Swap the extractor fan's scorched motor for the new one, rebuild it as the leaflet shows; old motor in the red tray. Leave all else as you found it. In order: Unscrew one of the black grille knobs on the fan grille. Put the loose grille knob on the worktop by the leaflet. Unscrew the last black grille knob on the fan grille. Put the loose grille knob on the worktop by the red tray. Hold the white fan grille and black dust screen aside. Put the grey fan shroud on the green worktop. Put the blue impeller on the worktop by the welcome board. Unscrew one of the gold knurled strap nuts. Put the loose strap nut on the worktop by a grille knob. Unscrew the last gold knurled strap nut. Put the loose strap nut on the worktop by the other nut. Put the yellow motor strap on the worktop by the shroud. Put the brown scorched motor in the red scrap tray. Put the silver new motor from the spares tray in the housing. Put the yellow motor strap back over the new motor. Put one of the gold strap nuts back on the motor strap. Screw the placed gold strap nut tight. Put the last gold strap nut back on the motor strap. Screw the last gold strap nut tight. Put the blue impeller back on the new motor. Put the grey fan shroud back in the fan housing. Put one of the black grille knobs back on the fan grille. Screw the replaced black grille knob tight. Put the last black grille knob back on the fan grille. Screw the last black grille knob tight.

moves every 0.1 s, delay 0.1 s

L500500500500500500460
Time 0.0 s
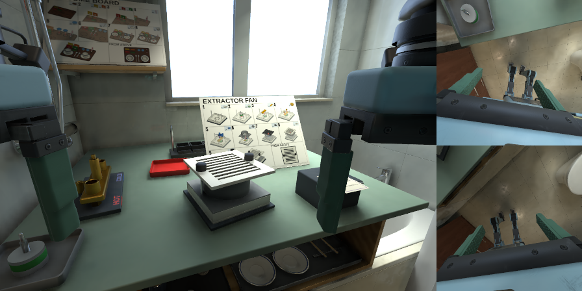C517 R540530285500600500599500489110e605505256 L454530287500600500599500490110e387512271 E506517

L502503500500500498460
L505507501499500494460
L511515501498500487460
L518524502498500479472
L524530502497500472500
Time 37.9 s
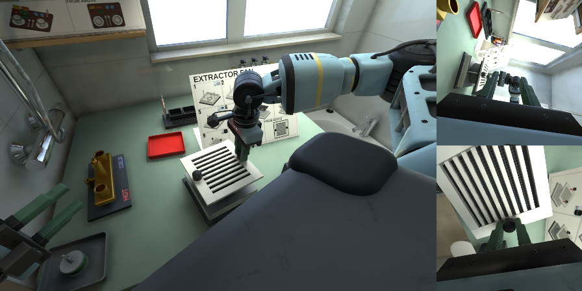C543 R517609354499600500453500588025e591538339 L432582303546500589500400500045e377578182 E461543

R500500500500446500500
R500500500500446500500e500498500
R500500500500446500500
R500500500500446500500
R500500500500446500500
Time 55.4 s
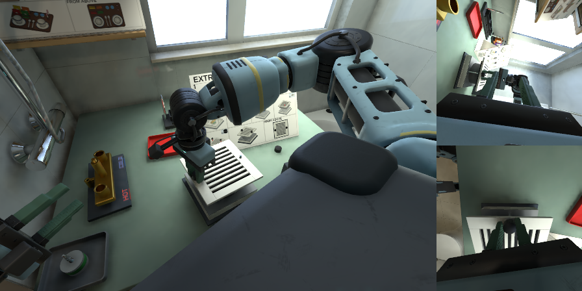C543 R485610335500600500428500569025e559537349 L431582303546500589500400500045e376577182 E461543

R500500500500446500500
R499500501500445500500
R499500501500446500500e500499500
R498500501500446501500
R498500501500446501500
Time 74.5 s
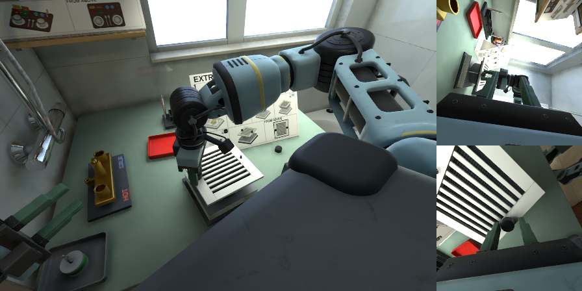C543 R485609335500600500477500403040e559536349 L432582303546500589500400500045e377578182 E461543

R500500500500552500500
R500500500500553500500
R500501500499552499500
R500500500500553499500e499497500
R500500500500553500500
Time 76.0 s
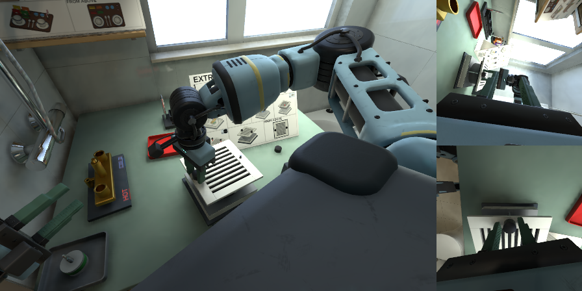C543 R485609335500600500431500572028e559536349 L431582303546500589500400500045e376578182 E461543

hold
R500500500500496500500
R500500500500477500500
R500500500500457500500e499498500
R500500500500448500500
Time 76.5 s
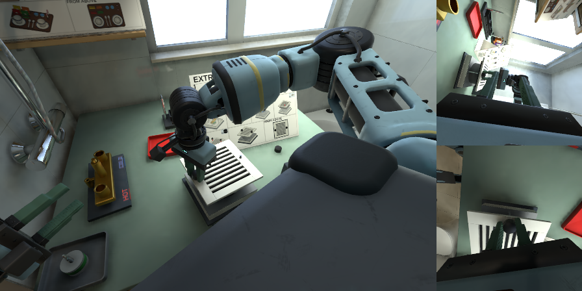C543 R485609335500600500416500554025e559536349 L431582303546500589500400500045e376578182 E461543

R499500501500447500500
R499500501500446501500
R498500501500445501500e500499500
R498500501500446501500
R497500501500446501500
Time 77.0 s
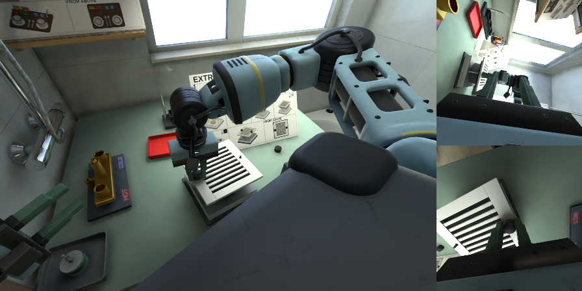C543 R486609335500600500409500458025e559536349 L431582303546500589500400500045e376578182 E461543

R496500500500446501500
R496500500500446501500e499500500
R495500500499445501500e498498500
R495500499499445501500e499500500
R495500498499445501500e499501500
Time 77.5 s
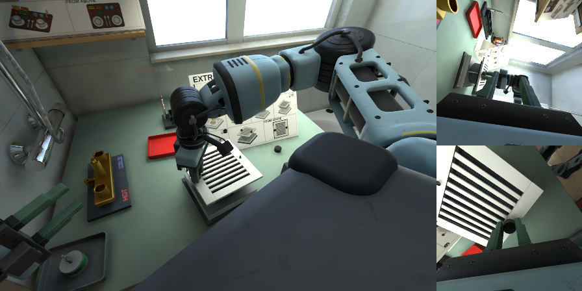C543 R486609336501600500486501401025e559536349 L431582303546500589500400500045e376578182 E461543

R495500498499446502500e499501500
R494500497499446502500
R495500496499445501500
R495500496498445501500
R495501495498445501500e498500500
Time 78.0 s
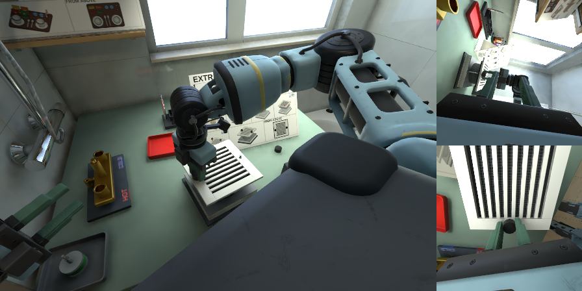C543 R486609336501600501576500435025e559537348 L431582303546500589500400500045e376578182 E461543

R496501495498446501500
R496501495498446500500
R497501494499445500500
R498501494499445500500e499500500
R498501494499445500500e498499500
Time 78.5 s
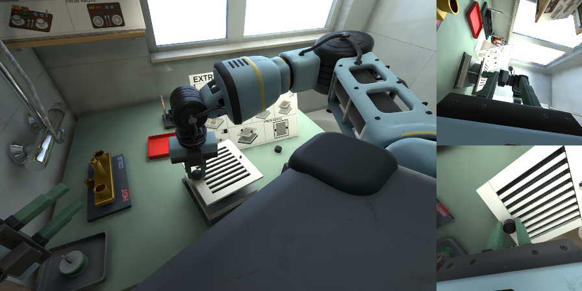C543 R485609336500600501596500529025e559538348 L431582303546500589500400500045e376578182 E461543

R499501494498445500500e499500500
R499501495499446500500e499502500
R500501495499450500500e499502500
R500501496499468499500
R501501496499488499500
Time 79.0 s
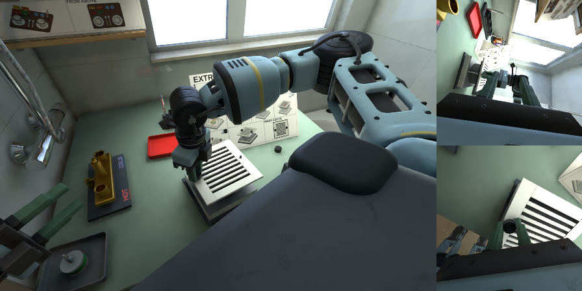C543 R485609336499600501532499595025e559537349 L431582303546500589500400500045e376577182 E461543

hold
hold
R501501497499500500514
hold
hold
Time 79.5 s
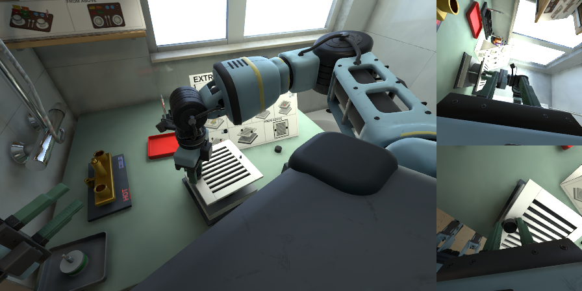C543 R485609336500600500527500596039e559538349 L431582303546500589500400500045e376577182 E461543

hold
R500500500500504500500
R500500500500523500500
R500500500500543500500
R500500500500552500500e499498500
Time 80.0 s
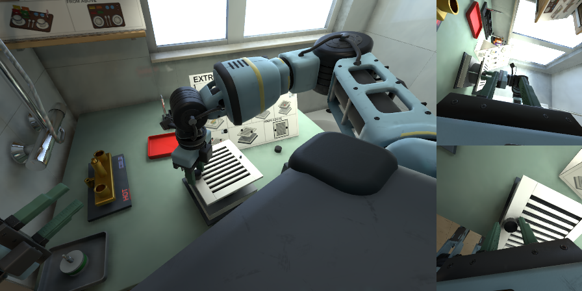C543 R485609335499600500548500588039e559538349 L431582303546500589500400500045e376577182 E461543

R500500500499553500500
R500500500499554500500
R500500500500555499500e499498500
R500500500500554499500
R499500500500554500500
